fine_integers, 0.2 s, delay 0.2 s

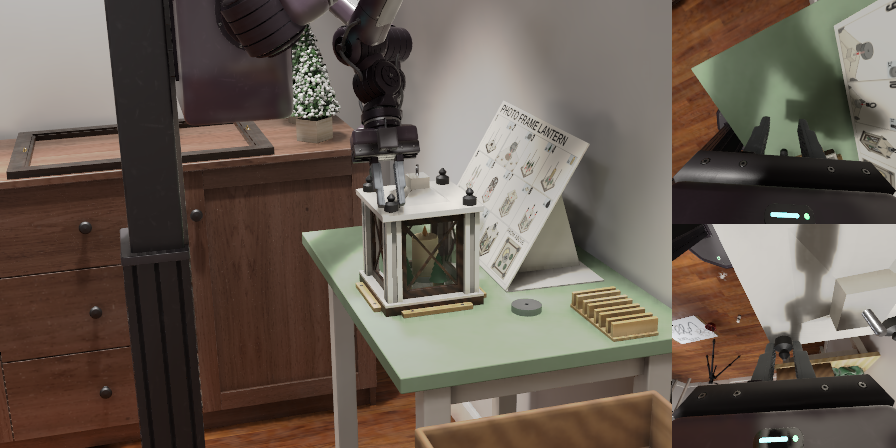R 286 -114 205, -3 -50 -87, 100 -8 1, 23. L 370 228 132, 0 0 -100, 89 -46 0, 38. Base. Camera -124 -1646 682, 19 93 -31, 98 -21 -4
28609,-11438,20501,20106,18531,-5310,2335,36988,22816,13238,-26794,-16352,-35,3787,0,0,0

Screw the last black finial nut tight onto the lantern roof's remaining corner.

28524,-11398,20362,20012,18614,-5301,3834,36950,22796,13242,-26789,-16348,-45,3787,4,-6,-1
